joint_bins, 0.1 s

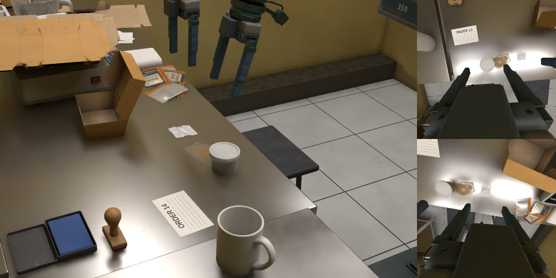R joints 14 130 130 0 -90 -20, 691 -333 1094, 0 0 -100, 10 -99 0, 74. L joints -30 92 158 -8 -77 31, 678 -152 1103, 26 0 -97, 0 -100 0, 80. Torso joints 844. Camera 1178 719 1595, -40 -75 -53, -89 45 3

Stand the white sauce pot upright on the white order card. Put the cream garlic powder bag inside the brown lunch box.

128 128 128 128 128 128 236 128 128 128 128 128 128 255 120
